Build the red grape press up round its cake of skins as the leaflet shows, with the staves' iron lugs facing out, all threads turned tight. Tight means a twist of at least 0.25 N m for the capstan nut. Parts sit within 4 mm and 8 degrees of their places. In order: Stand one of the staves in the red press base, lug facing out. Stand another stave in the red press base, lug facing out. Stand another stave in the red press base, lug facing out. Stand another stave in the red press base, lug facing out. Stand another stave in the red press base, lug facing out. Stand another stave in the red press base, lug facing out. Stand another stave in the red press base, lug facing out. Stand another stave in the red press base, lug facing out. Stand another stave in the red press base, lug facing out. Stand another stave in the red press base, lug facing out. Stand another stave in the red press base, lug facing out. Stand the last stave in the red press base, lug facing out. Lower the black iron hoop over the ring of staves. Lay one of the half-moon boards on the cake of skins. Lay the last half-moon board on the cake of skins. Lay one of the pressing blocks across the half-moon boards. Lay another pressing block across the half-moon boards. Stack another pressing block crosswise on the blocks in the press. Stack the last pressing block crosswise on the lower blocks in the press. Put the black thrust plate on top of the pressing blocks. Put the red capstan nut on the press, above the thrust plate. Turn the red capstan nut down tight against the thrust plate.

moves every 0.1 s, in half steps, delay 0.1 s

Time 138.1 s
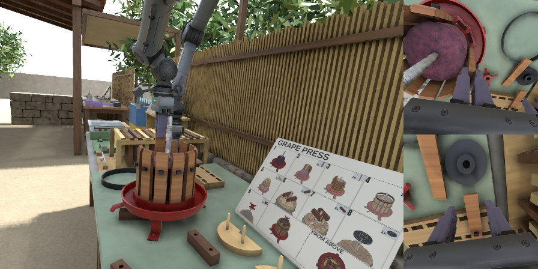C510 R474572530501600500459501591053e487430549 L470537447500600500454500589011e480440377

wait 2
L500502502
L498504502502500500500
L500506502
L500510500
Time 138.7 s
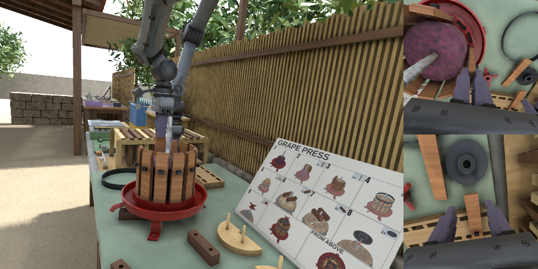C510 R474572530501600500459501591053e487430549 L470537447500600500455500589011e480441377

L500512500
L500510500
L500510500
L500510500
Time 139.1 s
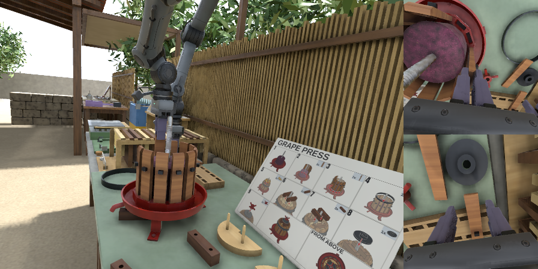C510 R474572530501600500459501591053e487430549 L470540447500600501454500589011e481441378

L500512500
L500512500
L500510500
L500510500
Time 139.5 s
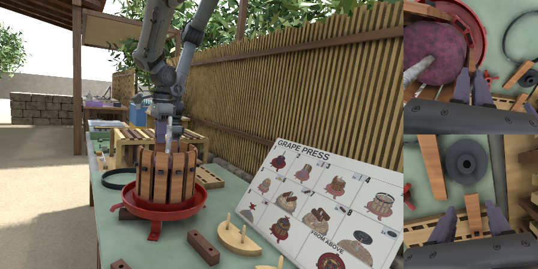C510 R474572530501600500459501591053e487430549 L470542447500600501454500589011e481441379

L500510500
L500510500
L500510500
L500508500
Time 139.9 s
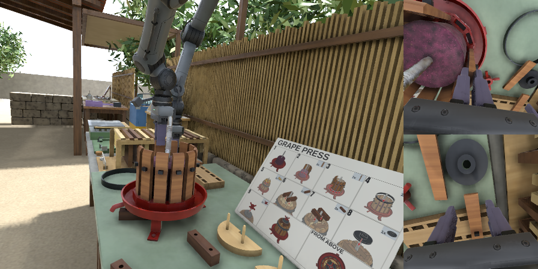C510 R474572530501600500459501591053e487430549 L470544447500600501454500589011e482441380

L502500500
L502498498
hold
hold
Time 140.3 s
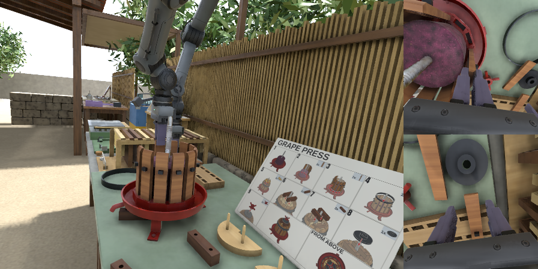C510 R474572530501600500459501591053e487430549 L470544447500600501454499589011e482442379

hold
hold
L500500500500500500529
hold
hold
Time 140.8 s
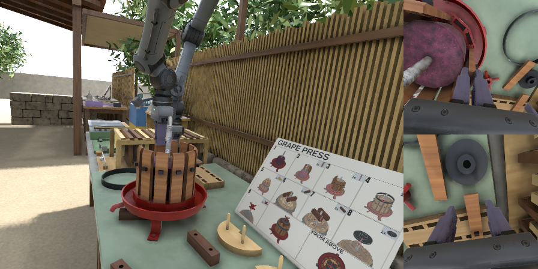C510 R474572530501600500459501591053e487430549 L470544447500600501454499589011e482442379

hold
hold
hold
R502502502 L500494500
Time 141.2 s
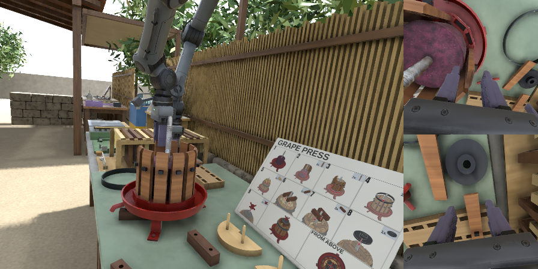C510 R474572530501600500459501591053e487430549 L470544447500600501454499589040e482442379

R510508503 L500474500
R517520507500502500500 L498452498504502500500
R519538507500504500500 L495430486516508503500
R514552505500504502500 L492416471529514506500
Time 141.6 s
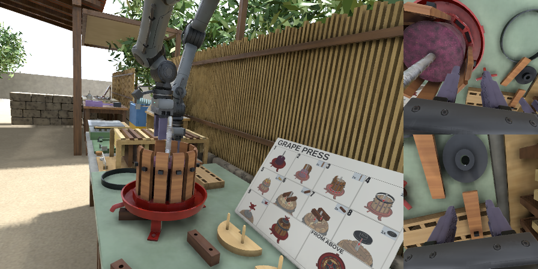C510 R476575531501600500460501592053e488432548 L470536447500600504456496590040e480441376

R510560499500504502500 L486414455537518507500
R502558500 L484414449543520509500
R498542500 L486416443545522513500
R500526500 L486416443545522515500
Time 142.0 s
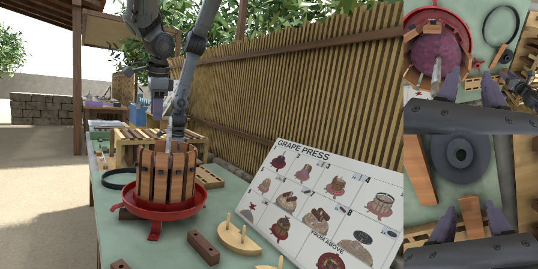C510 R478587532500600500463500593053e491442536 L467520439496596528467472590040e478435346

R500512504 L484414445543520515500
L484418445539516515500
L487438457529510512500
L492462473519506507500
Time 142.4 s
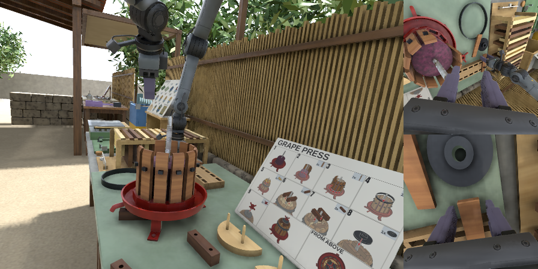C510 R478590532500600500462500593053e492446531 L464501426493582557485443580040e489423316

L495482488
R500500500
hold
hold
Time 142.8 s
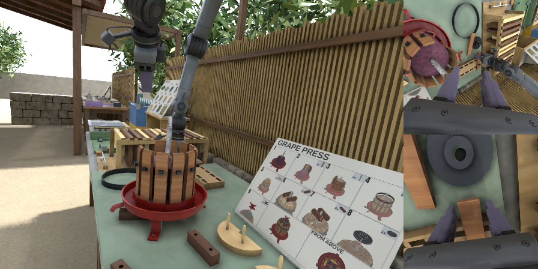C510 R478590532500600500462500593053e492446531 L463496423492577564489436576040e493420310

hold
R500500500500500500460
R500500500500500500460
R500500500500500500460
hold
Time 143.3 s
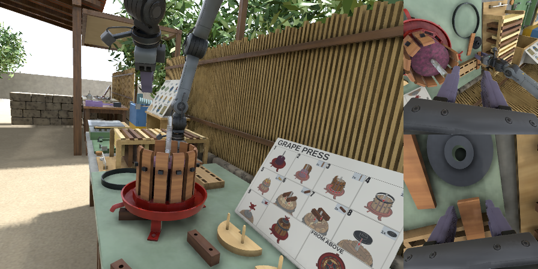C510 R478590532500600500462500593049e492446531 L463496423492577564489436576040e493420310

R500500500500500500460
R500500500500500500490
R500494500500500500490 L498504504
R500474500500500500490 L497520516
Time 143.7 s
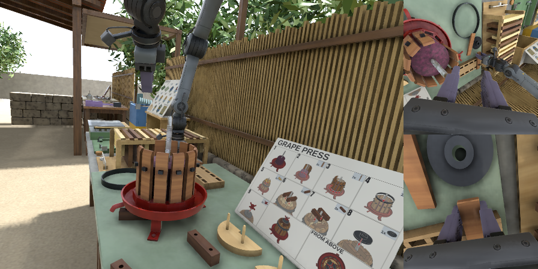C510 R478590532500600500463500593033e492446531 L463496423492577564489436576040e493420310

R498450498498504498500 L496536530500502502500
R493428483490524497500 L495542539
R488420455479544494500 L495538535
R482430427473556490500 L499522518
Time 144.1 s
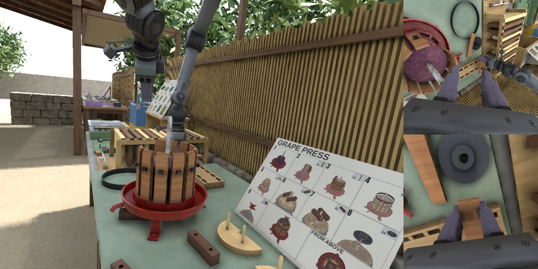C510 R477578528501600495475505597033e490437544 L462504429492577564490436576040e491425316

R477444406471562486500
R476452398470564480500 L500500496
R476454404470566476500
R477456408470564474500
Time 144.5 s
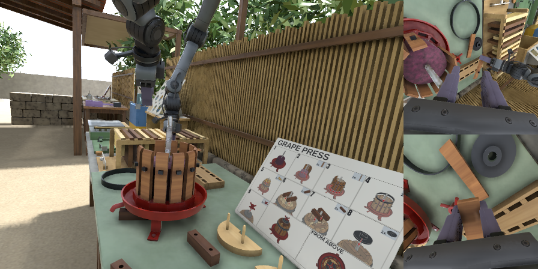C510 R472565508505596472523526594033e491430551 L462506430492577564490436576040e491427318

R479458407472562470500
R479456405471562464500
R477456406471560460500
R476456404473556458500
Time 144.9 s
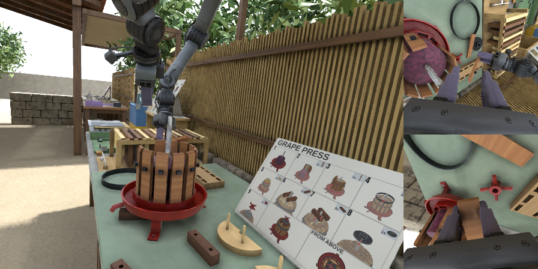C510 R467555488508585448570532563033e492431551 L462506430492577564490436576040e491427318

R476454402474554456500
R474450400476550454500
R475452406478542456500
R480464427483528467500 L500500500
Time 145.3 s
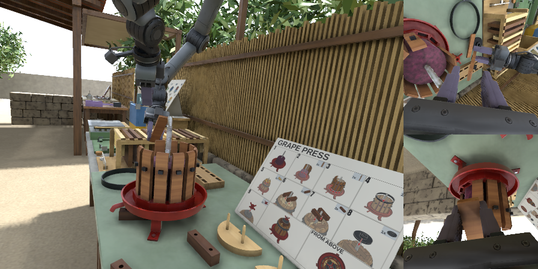C510 R461544466510571430596511525033e492436545 L462506431492577564490436576040e491427318

R489478457490516481500
R495490482495508490500
hold
R500500500
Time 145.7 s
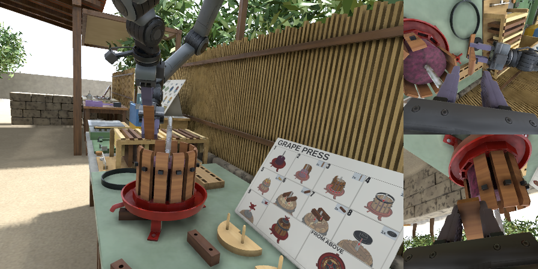C510 R459540457511564424599499514033e492439541 L462506431492577564490436576040e491427318

hold
L500502502
L499508510
L498516520
L496530528500500498500
L497536532
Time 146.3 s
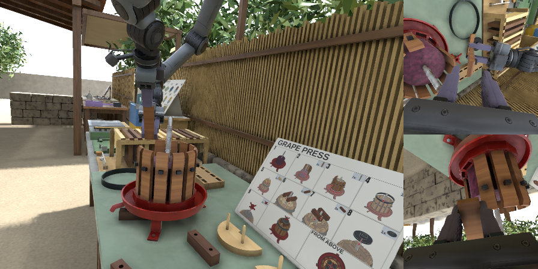C510 R459540457511564424599499514033e491439541 L462507433492577564490436576040e490428321

L496530526
L497520516
hold
hold
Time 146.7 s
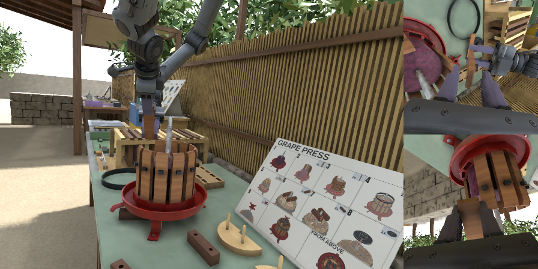C510 R459540457511564424599499514033e491439541 L461514439493577564489436576040e489433327

hold
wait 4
L500498500500500500460
hold
hold
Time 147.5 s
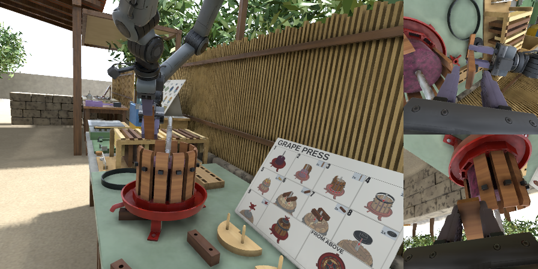C510 R459540457511564424599499514033e492439541 L461514439492577564489436576040e489433327

hold
hold
hold
hold
